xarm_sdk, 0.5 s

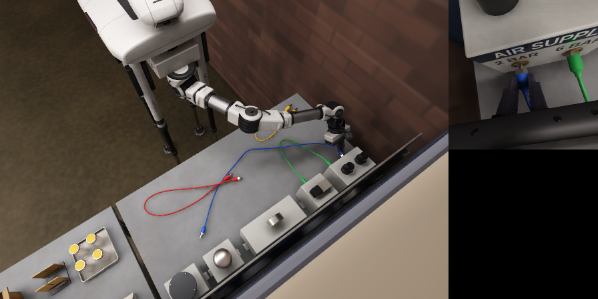R 850 446 58, 54 0 -84, 0 -100 0, 17. Base. Camera 1042 -269 1177, -40 22 -89, 55 83 -5
arm.set_servo_cartesian([850.0, 445.6, 58.0, -179.8, -32.7, -0.2])
arm.set_gripper_position(128)
base.move(0.0, 0.0, 0.0)

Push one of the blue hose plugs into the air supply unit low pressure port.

arm.set_servo_cartesian([865.3, 445.4, 58.0, -179.6, -33.1, -0.2])
arm.set_gripper_position(3)
base.move(0.1, 0.0, 0.0)
